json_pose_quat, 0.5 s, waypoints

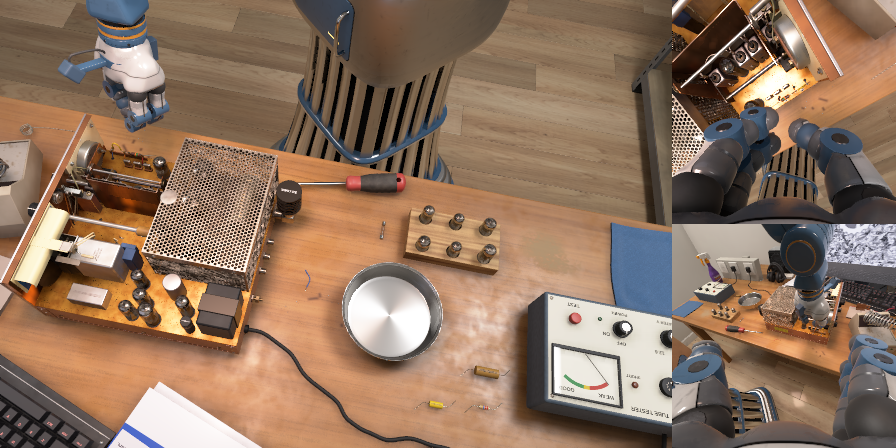R 407 -114 313, 29 87 -39, 91 -38 -16, 115, tips 0 -72 116, 15 70 117, -15 70 117. L 560 74 148, 23 17 -96, 25 -96 -11, 7, tips 0 16 116, 15 -14 117, -15 -14 117. Camera 638 626 787, -31 -33 -89, -82 57 7
{"right": {"position": [0.407, -0.114, 0.313], "rotation": [0.360, -0.715, -0.427, -0.420], "gripper": 0.115, "thumb": [0.000, -0.072, 0.116], "index": [0.015, 0.070, 0.117], "middle": [-0.015, 0.070, 0.117]}, "left": {"position": [0.560, 0.074, 0.148], "rotation": [0.069, -0.983, -0.117, -0.124], "gripper": 0.007, "thumb": [0.000, 0.016, 0.116], "index": [0.015, -0.014, 0.117], "middle": [-0.015, -0.014, 0.117]}}

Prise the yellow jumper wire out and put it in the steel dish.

{"right": {"position": [0.406, -0.114, 0.313]}, "left": {"position": [0.596, 0.066, 0.110], "rotation": [0.064, -0.984, -0.110, -0.123], "gripper": 0.008}}
